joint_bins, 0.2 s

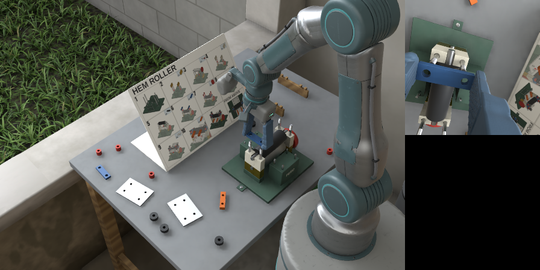R joints 5 8 135 3 30 77, 413 -27 191, 12 1 -99, 99 9 12, 63. Torso joints 191. Base. Camera -291 669 1189, 56 -42 -72, -62 -78 -3

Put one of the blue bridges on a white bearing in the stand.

128 133 130 129 121 128 150 128 128 128 128
